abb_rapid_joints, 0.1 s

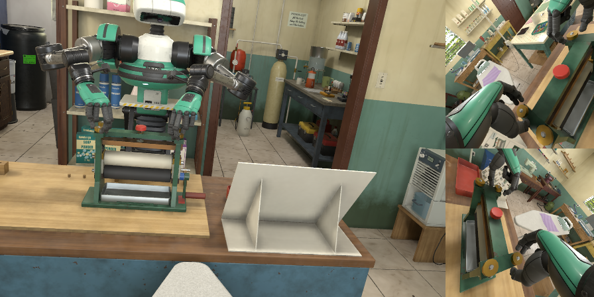R joints 79 36 -71 72 86 -63 -16, 609 -130 277, 1 -2 -100, 67 74 -1, 37, tips 15 21 124, 24 73 125, 6 73 125, -10 40 65, -22 39 59. L joints 70 35 -60 82 60 -68 17, 608 121 277, 1 0 -100, -91 42 -1, 39, tips 15 -20 124, 23 -74 125, 6 -74 125, -10 -40 66, -21 -39 60. Torso joints 425. Base. Camera 1789 88 630, -94 14 -31, 11 99 12
T_ROB_R: MoveAbsJ [79.1,35.9,-71.5,72.1,85.9,-62.7,-16.0], vmax, fine, tool0;
T_ROB_R: g_MoveTo 37.4;
T_ROB_R: Set_thumb [14.6,20.7,124.1];
T_ROB_R: Set_index [23.5,73.2,124.9];
T_ROB_R: Set_middle [6.3,73.0,125.1];
T_ROB_R: Set_ring [-9.9,40.0,64.9];
T_ROB_R: Set_little [-21.7,39.3,58.8];
T_ROB_L: MoveAbsJ [70.2,34.7,-60.4,81.9,60.2,-68.4,16.5], vmax, fine, tool0;
T_ROB_L: g_MoveTo 38.8;
T_ROB_L: Set_thumb [15.2,-20.0,124.1];
T_ROB_L: Set_index [23.2,-73.6,125.4];
T_ROB_L: Set_middle [6.1,-74.0,125.5];
T_ROB_L: Set_ring [-9.5,-40.2,65.9];
T_ROB_L: Set_little [-21.2,-39.2,59.6];
Set_torso [425.2];
Set_base [0.0,0.0,0.0];

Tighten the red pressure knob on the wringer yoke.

T_ROB_R: MoveAbsJ [79.5,28.7,-68.0,55.8,99.3,-72.8,-49.4], vmax, fine, tool0;
T_ROB_R: g_MoveTo 31.4;
T_ROB_R: Set_thumb [14.6,24.7,124.1];
T_ROB_R: Set_index [23.5,69.2,124.9];
T_ROB_R: Set_middle [6.3,69.0,125.1];
T_ROB_R: Set_ring [-10.3,40.7,65.5];
T_ROB_R: Set_little [-21.5,39.3,59.1];
T_ROB_L: MoveAbsJ [70.0,34.7,-60.4,81.9,60.2,-68.1,16.4], vmax, fine, tool0;
T_ROB_L: Set_thumb [15.7,-20.1,124.2];
T_ROB_L: Set_index [23.2,-72.9,125.6];
T_ROB_L: Set_middle [6.1,-73.7,124.8];
T_ROB_L: Set_ring [-9.6,-40.2,65.4];
T_ROB_L: Set_little [-20.7,-38.6,59.0];
Set_torso [427.1];
